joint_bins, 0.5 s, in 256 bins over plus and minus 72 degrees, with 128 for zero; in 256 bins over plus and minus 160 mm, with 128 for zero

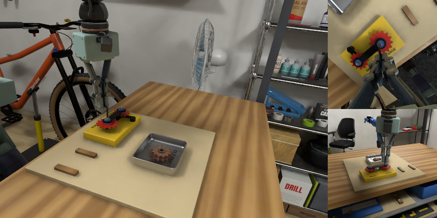R joints 8 20 23 106 -7 53 -136, 489 105 114, 5 4 -100, -43 -90 -6, 2. Torso joints 324. Base. Camera 825 -412 372, -26 88 -41, 94 33 10

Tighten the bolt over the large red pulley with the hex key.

123 128 124 127 128 127 149 0 128 128 128 128
